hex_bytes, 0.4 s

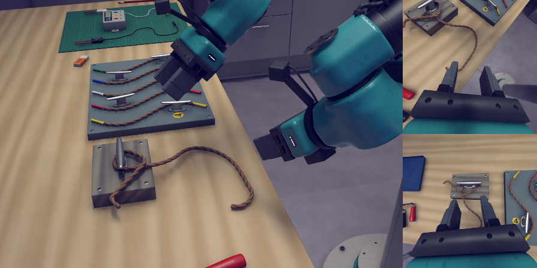R -70 361 736, -70 67 -27, -36 0 93, 42. L 107 409 615, -52 62 59, 75 -1 67, 46. Camera 1383, -2 54 84, 100 3 0

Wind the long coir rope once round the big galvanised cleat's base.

8008008008008008008D080D8CC6B580B80180281A
